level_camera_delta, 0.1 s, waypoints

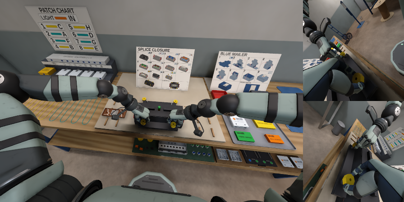R 116 479 257, 0 100 -1, -90 0 43, 13, tips 13 22 104, 13 57 105, 6 37 53, -9 36 47. L -44 480 273, 0 100 1, -98 0 20, 13, tips 14 -22 105, 12 -57 105, 6 -38 53, -8 -36 47. Base. Head 6 49. Camera 583, 0 75 66, 100 0 0

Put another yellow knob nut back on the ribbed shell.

R500499500500566499487t502513496i501487496m500500500r500500500 L501501500500569500487t499485495i502514496m500500500r500501501 B500500500 E501500
